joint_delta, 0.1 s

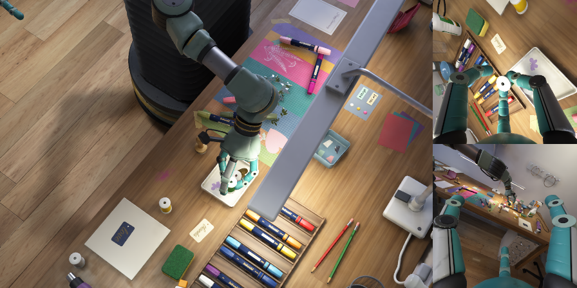R joints 91 44 -105 78 -15 75 151, 540 -90 295, -13 99 -7, 99 12 -9, 142, tips 0 -82 147, 71 41 147, -71 41 147. L joints 84 5 100 78 -26 -86 3, 594 572 90, 56 11 -82, -24 -93 -28, 26, tips 0 11 146, 28 -16 147, -15 -12 145. Torso joints 306. Camera 1007 834 1251, -37 -27 -89, -58 81 0

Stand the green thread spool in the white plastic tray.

L488500504493507509497485t500494497i500500500m505506497
